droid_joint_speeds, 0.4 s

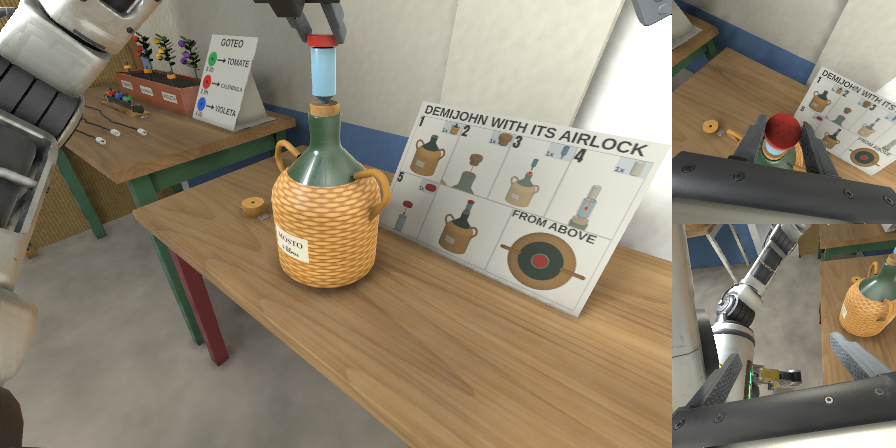R joints 95 14 -24 117 -67 95 22, 219 8 443, -7 79 -61, 100 9 0, 110. L joints 109 54 -65 95 -112 94 42, 542 313 410, 76 10 -64, 13 -99 -1, 43. Torso joints 241. Base. Camera 117 44 432, 71 41 -56, 50 -87 0

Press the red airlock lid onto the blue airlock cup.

[0.00, 0.00, 0.00, 0.00, 0.00, 0.00, 0.00, 0.00, -0.04, 0.03, -0.01, 0.05, -0.01, -0.03, 0.02, 0.70, 0.000, 0.000, 0.000, 0.000]
